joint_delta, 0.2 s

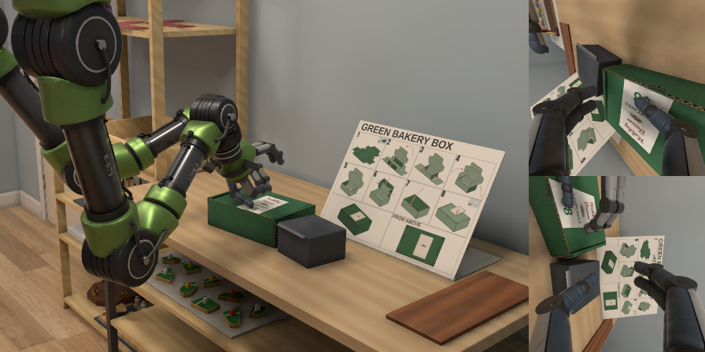R joints -19 8 124 -5 -106 9, 604 -76 198, 90 12 -41, 41 6 91, 48, tips 0 -34 146, 12 32 147, -12 31 146. L joints -9 26 89 5 -106 -70, 645 27 111, 21 -71 -67, -3 68 -73, 52, tips 0 34 145, 12 -36 147, -12 -36 147. Torso joints 581. Base. Camera -335 -1170 614, 62 73 -28, 77 -64 1

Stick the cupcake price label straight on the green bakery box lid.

R500500501500499500522t500490500i500511500m500511500 L513505542504462492537t500531497i500493500m500493500 B500500500
